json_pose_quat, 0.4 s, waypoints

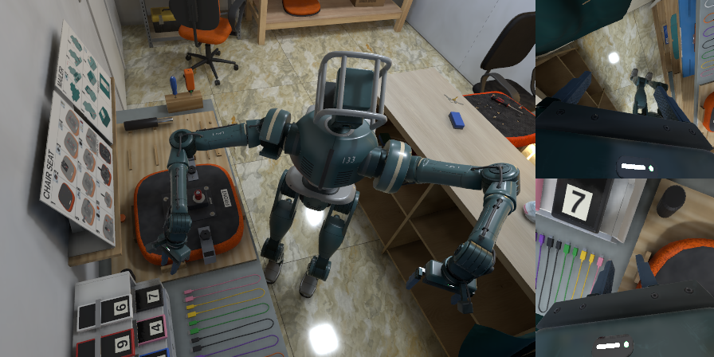R 540 -413 144, 33 -15 -93, -38 -92 1, 38. L 449 366 385, 0 0 -100, 0 -100 0, 110. Base. Camera 931 -11 1277, -61 -14 -78, -31 95 7
{"right": {"position": [0.540, -0.413, 0.144], "rotation": [0.042, 0.964, -0.189, 0.180], "gripper": 0.038}, "left": {"position": [0.449, 0.366, 0.385], "rotation": [0.000, -1.000, 0.001, 0.000], "gripper": 0.110}, "base": [0.000, 0.000, 0.000]}

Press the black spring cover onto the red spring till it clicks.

{"right": {"position": [0.531, -0.434, 0.141], "rotation": [0.048, 0.956, -0.196, 0.213], "gripper": 0.068}}
